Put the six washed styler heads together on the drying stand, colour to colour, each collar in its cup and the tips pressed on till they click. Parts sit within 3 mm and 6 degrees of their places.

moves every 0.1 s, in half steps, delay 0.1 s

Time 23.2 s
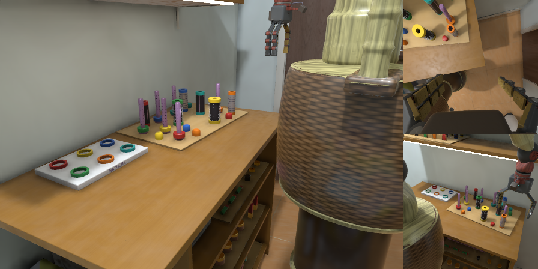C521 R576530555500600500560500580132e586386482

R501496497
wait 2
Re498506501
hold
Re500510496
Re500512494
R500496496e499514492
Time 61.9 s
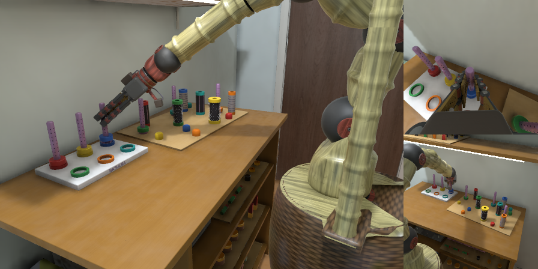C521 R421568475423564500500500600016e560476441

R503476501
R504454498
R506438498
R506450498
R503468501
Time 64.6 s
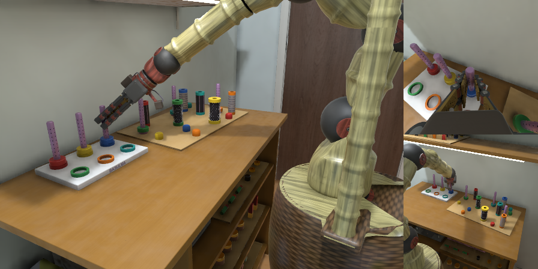C521 R422571475424565500500500600017e560476441

hold
hold
hold
hold
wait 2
R517492499
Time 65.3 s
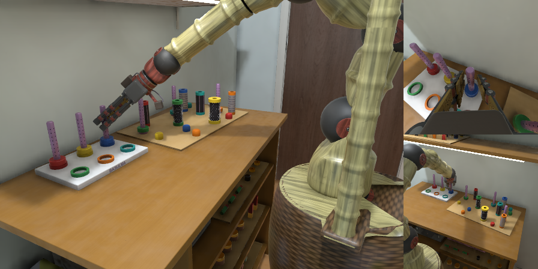C521 R422571475424565500500500600033e560476441

R533488501
R557480502500502500500
R574476506499504498505
R591470510499504498500
R599464519499504498500
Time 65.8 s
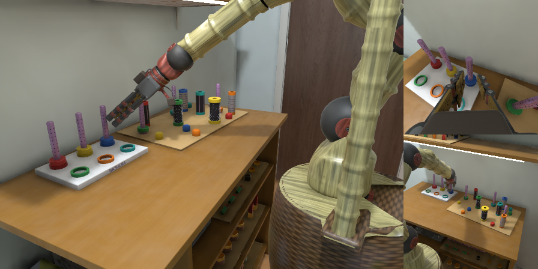C521 R434567476424565501502500600033e569473438

R596462533500506496500
R584460549500510496500
R561460568498514496500
R542458580499516498500
R516460584500516500500
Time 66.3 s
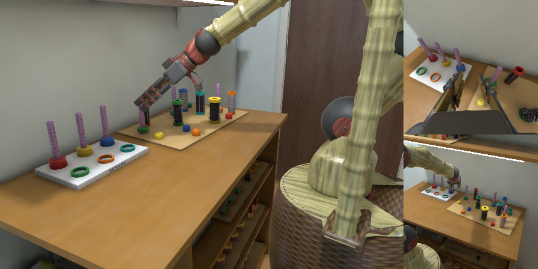C521 R454558487425566507510500600038e585467433

R495468580501516502500
R475474569502514504500
R468480557502512504500
R471484540
R481488523501504502500
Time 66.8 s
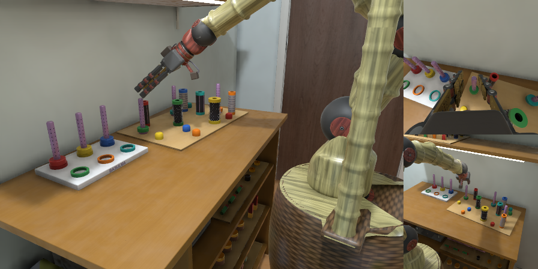C521 R450551505426565516521500598038e580465437

R493492509
hold
hold
hold
R500508500
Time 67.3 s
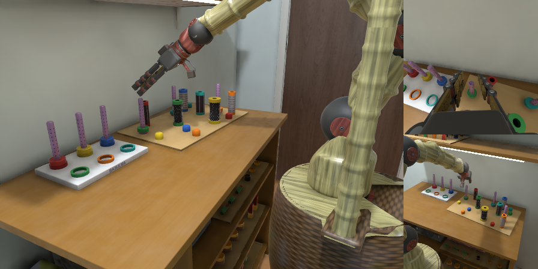C521 R448551507425564517522500598038e578466439

R498524501
R496546502
R495562504
R494570502
R494566502
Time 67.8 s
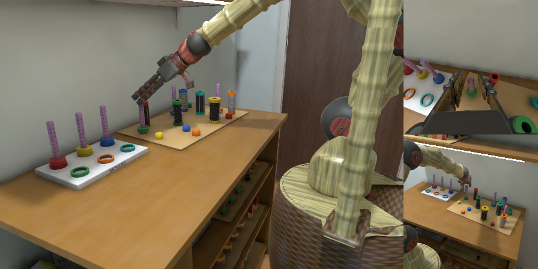C521 R446561507425565517522500598038e575470441

R496552502
R498538501501500502469
R500520500
R502510499
hold
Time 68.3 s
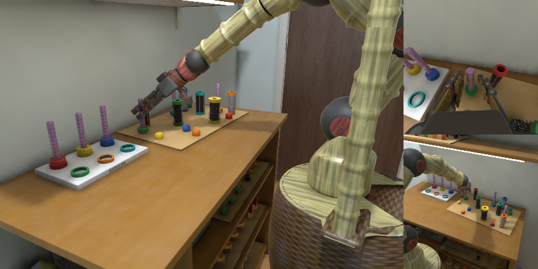C521 R445573508425564517522500598037e571478443

hold
hold
hold
hold
hold
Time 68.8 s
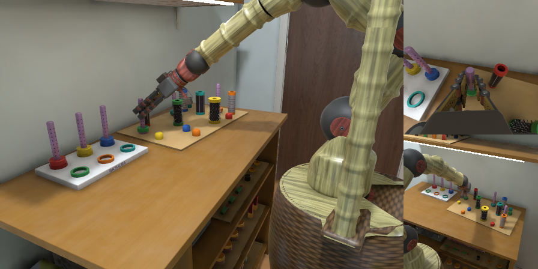C521 R445573507425564517522500598017e571478443

hold
hold
R505488496
R509480490
R511474485500498500500
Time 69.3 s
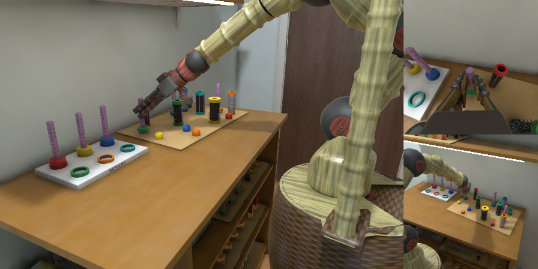C521 R445572507425564517522500598016e572478443

R511476480
R510476478500496500500
R510476476
R510476476501496502500
R508474473499496503500
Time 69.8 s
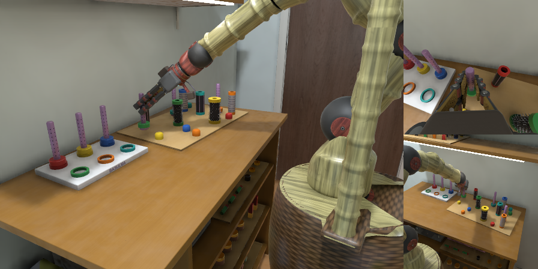C521 R447567501425564516520499598016e576474439

R510470463499494503500
R509462449500492500500
R508456427500488500500
R502454408500482500500
R491460397500480500500
